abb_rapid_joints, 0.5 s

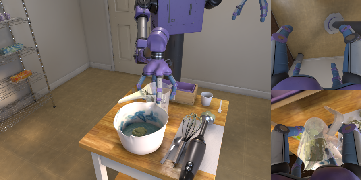R joints 39 11 87 63 -146 64, 698 -364 99, 23 -10 -97, 96 -15 25, 110, tips 0 -64 178, 71 -2 179, -1 65 178, -57 -3 179. L joints 24 121 134 -86 107 -88, 329 363 347, 0 0 -100, 0 -100 0, 195, tips 0 110 179, 110 0 179, 0 -110 179, -110 0 179. Camera 1495 -614 626, -85 16 -51, 21 98 -4
T_ROB_R: MoveAbsJ [38.6,10.6,87.1,62.8,-146.4,64.4], vmax, fine, tool0;
T_ROB_R: g_MoveTo 110.1;
T_ROB_R: Set_thumb [0.0,-64.4,178.3];
T_ROB_R: Set_index [70.6,-2.4,178.7];
T_ROB_R: Set_middle [-1.1,65.3,178.5];
T_ROB_R: Set_ring [-57.3,-2.6,178.5];
T_ROB_L: MoveAbsJ [23.9,121.0,133.5,-85.7,107.0,-87.8], vmax, fine, tool0;
T_ROB_L: g_MoveTo 195.4;
T_ROB_L: Set_thumb [0.0,109.8,178.8];
T_ROB_L: Set_index [109.9,0.0,178.8];
T_ROB_L: Set_middle [0.0,-109.9,178.8];
T_ROB_L: Set_ring [-109.9,0.0,178.8];

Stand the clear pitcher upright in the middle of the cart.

T_ROB_R: MoveAbsJ [38.6,10.6,87.1,62.9,-146.5,64.4], vmax, fine, tool0;
T_ROB_R: g_MoveTo 118.1;
T_ROB_R: Set_thumb [0.0,-69.7,178.5];
T_ROB_R: Set_index [75.6,-2.7,178.8];
T_ROB_R: Set_middle [-1.1,70.2,178.7];
T_ROB_R: Set_ring [-62.5,-2.4,179.0];
T_ROB_L: MoveAbsJ [23.9,121.0,133.5,-85.7,107.1,-87.8], vmax, fine, tool0;
